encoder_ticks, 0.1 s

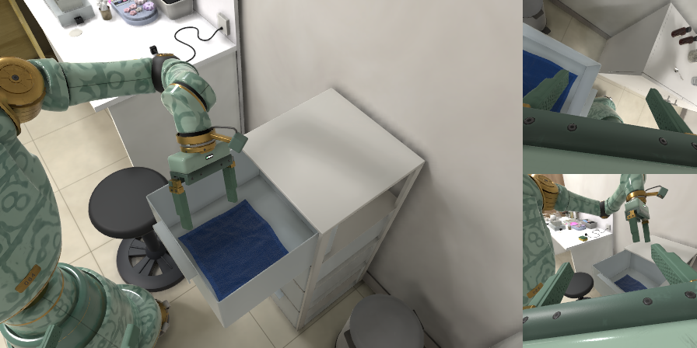R joints 53 24 -27 90 -88 102 -101, 449 -52 1187, -34 94 -8, 91 35 22, 110. L joints 58 57 -34 119 -129 104 5, 470 230 1111, 33 -43 -84, -28 -89 35, 110. Torso joints 364. Camera 716 -85 1738, -24 55 -80, 91 41 0
2653,2317,1742,3076,1051,3205,899,110,2702,2697,1666,3400,581,3231,2106,110,364

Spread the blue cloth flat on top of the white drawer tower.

2653,2317,1742,3077,1050,3205,900,110,2805,2737,1520,3406,529,3217,2209,110,364
